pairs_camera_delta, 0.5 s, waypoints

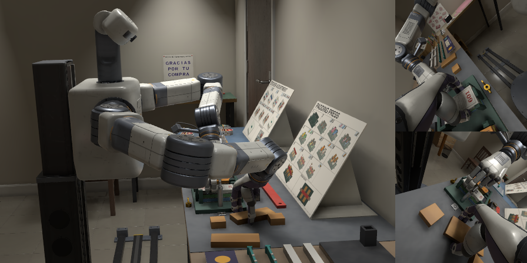R 130 232 1351, 3 98 21, -38 -19 91, 57, tips 15 11 125, 24 83 125, 6 84 125, -10 40 67, -22 39 60. L 36 167 1473, 6 98 21, -7 -21 98, 45, tips 15 -15 124, 23 -74 125, 6 -75 125, -10 -43 56, -22 -42 51. Base. Camera 1328, -3 -98 -21

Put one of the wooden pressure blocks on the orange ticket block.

R: position x=+0 y=+0 z=+0 grip=+1 thumb thumb_x=+0 thumb_y=+0 thumb_z=+0 index index_x=+1 index_y=+0 index_z=+0 middle middle_x=+0 middle_y=+0 middle_z=+0 ring ring_x=-1 ring_y=+0 ring_z=+0 little little_x=+0 little_y=+0 little_z=+0 | L: position x=+0 y=+3 z=+0 rotation rx=+0.0 ry=+0.1 rz=-0.7 grip=-15 thumb thumb_x=+1 thumb_y=-16 thumb_z=-2 index index_x=-1 index_y=+9 index_z=-2 middle middle_x=+0 middle_y=+8 middle_z=-2 ring ring_x=+0 ring_y=+0 ring_z=+0 little little_x=+0 little_y=+0 little_z=+0 | base forward=+0 left=+0 turn_left=+0.0
